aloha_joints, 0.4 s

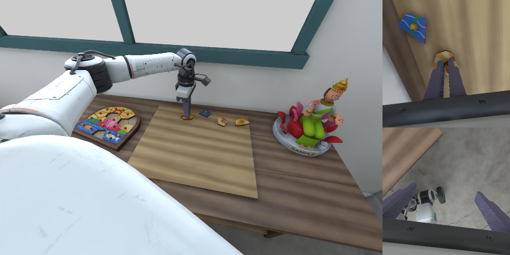R joints -3 106 13 126 -71 89 -117, 321 -366 184, 0 0 -100, -42 -91 0, 128. L joints 82 49 -87 71 -94 85 -48, 550 367 33, 0 0 -100, -94 -33 0, 10. Torso joints 328. Base. Head 36 47. Camera 135 46 496, 55 40 -73, 58 -81 0
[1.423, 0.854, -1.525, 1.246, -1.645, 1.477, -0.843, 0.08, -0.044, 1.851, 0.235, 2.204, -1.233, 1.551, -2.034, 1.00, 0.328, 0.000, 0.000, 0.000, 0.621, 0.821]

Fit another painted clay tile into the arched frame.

[1.451, 0.864, -1.515, 1.260, -1.638, 1.513, -0.823, 0.05, -0.043, 1.851, 0.235, 2.204, -1.234, 1.552, -2.034, 1.00, 0.328, 0.000, 0.000, 0.000, 0.619, 0.821]
